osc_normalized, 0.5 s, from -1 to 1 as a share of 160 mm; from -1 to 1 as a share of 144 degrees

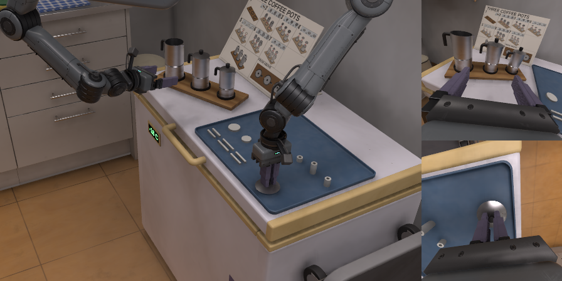R -73 -398 34, 0 0 -100, -69 72 0, 13. L 264 22 120, 85 -48 -23, -49 -87 0, 94. Base. Camera -1231 -519 951, 80 20 -57, 26 -97 3

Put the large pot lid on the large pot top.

[0.341, 0.286, 0.416, 0.000, 0.000, 0.000, 0.86, 0.000, 0.000, 0.000, 0.000, 0.000, 0.000, -1.00, 0.000, 0.000, 0.000]
